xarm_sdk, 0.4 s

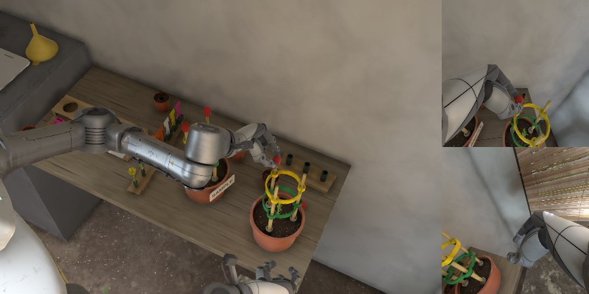R 508 -332 993, 72 33 -61, 39 -92 -3, 16, tips 15 28 134, 16 73 136, 7 47 80, -11 44 71. L 686 -154 1077, 29 -56 -77, -90 -44 -1, 6, tips 16 -34 134, 17 -63 135, 7 -49 68, -11 -47 60. Base. Camera 92 -529 2041, 44 41 -80, 69 -73 0
right.set_servo_cartesian([507.8, -331.7, 993.5, -177.3, -52.7, 21.0])
right.set_gripper_position(127)
right.move_thumb(14.9, 28.5, 134.1)
right.move_index(16.2, 73.4, 135.9)
right.move_middle(7.0, 47.0, 80.3)
right.move_ring(-10.8, 43.7, 71.1)
left.set_servo_cartesian([685.6, -153.7, 1077.1, -178.9, -39.3, -64.7])
left.set_gripper_position(49)
left.move_thumb(15.8, -33.6, 133.8)
left.move_index(17.4, -62.6, 135.2)
left.move_middle(7.5, -48.9, 67.5)
left.move_ring(-10.6, -46.9, 60.0)
base.move(0.0, 0.0, 0.0)

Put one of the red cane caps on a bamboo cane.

right.set_servo_cartesian([507.8, -330.5, 994.0, -177.5, -52.6, 21.2])
right.set_gripper_position(123)
right.move_thumb(15.3, 28.5, 134.2)
right.move_index(16.1, 73.0, 135.8)
right.move_middle(6.9, 46.6, 80.1)
right.move_ring(-10.8, 44.0, 70.7)
left.set_servo_cartesian([685.3, -153.3, 1075.3, -178.9, -39.2, -64.7])
left.set_gripper_position(50)
left.move_thumb(15.8, -32.5, 133.8)
left.move_index(17.6, -63.8, 135.2)
left.move_middle(7.4, -48.1, 68.1)
left.move_ring(-10.6, -47.0, 60.1)
base.move(0.1, 0.2, 0.0)
